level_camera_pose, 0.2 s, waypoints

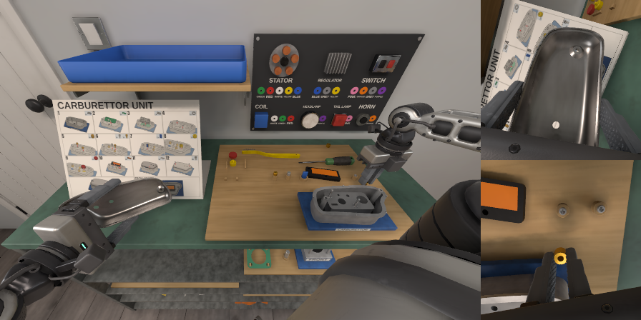R 389 390 369, -1 100 0, 99 1 17, 14. L -258 315 231, 18 20 96, 11 97 -23, 89. Base. Head -33 40. Camera 451, 0 64 77, 100 0 0
R597597342499600500599501517014 L435579308518520596511597477089 B500500500 E500500

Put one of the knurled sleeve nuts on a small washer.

R597590342499600500583501556009 L435579308518520596511597477079
